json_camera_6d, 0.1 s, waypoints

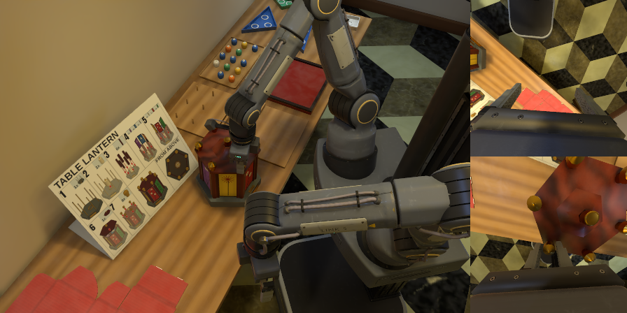R 19 23 1226, 0 62 79, 20 -77 60, 30. L 50 240 908, 0 61 79, 20 77 -60, 110. Base. Camera 1987, 0 -61 -79
{"right": {"position": [0.019, 0.023, 1.226], "rotation": [-0.981, -0.152, 0.123, 0.196, -0.773, 0.603], "gripper": 0.030}, "left": {"position": [0.050, 0.240, 0.908], "rotation": [0.981, -0.157, 0.119, 0.197, 0.774, -0.602], "gripper": 0.110}, "base": [0.000, 0.000, 0.000]}

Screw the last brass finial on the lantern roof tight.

{"right": {"position": [0.019, 0.023, 1.227], "rotation": [-0.617, -0.621, 0.483, 0.787, -0.487, 0.379], "gripper": 0.000}, "left": {"position": [0.050, 0.239, 0.908], "rotation": [0.981, -0.156, 0.119, 0.196, 0.774, -0.602], "gripper": 0.110}, "base": [0.000, 0.000, 0.001]}
